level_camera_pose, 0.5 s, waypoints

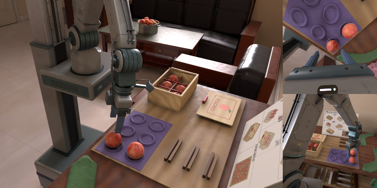R -67 515 622, -17 98 -4, 28 1 -96, 74. Camera 1401, 2 54 84, 100 -4 0
R483629405483598496528501404074

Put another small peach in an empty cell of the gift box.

R481629402482598495528500404074
